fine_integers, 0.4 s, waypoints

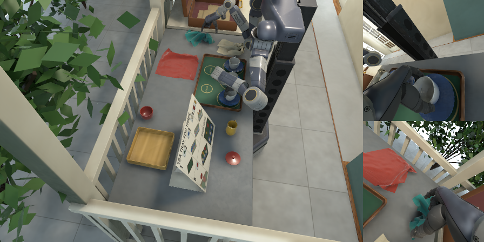R 362 -286 151, 0 0 -100, 100 -1 0, 62, tips 15 -6 124, 15 99 125, 6 44 74, -10 40 66, -21 39 60. L 173 214 64, 0 0 -100, 79 61 0, 66, tips 16 -3 126, 24 -84 125, 6 -84 125, -10 -43 56, -22 -42 51. Base. Camera 321 1305 1270, 9 -57 -82, -99 -15 0
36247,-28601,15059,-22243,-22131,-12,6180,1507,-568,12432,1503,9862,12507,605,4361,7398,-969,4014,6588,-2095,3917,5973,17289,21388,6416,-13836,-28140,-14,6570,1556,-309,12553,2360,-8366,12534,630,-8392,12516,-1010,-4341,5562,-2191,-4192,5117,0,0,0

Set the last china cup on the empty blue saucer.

36254,-28588,15061,-22240,-22127,-23,6168,1512,-568,12434,1510,9802,12510,608,4363,7319,-974,4018,6503,-2152,3922,5899,17458,21459,5652,-13797,-28150,12,5069,1539,-1645,12624,2292,-7673,12508,637,-7622,12392,-1023,-4371,5537,-2126,-4109,5199,2,17,1
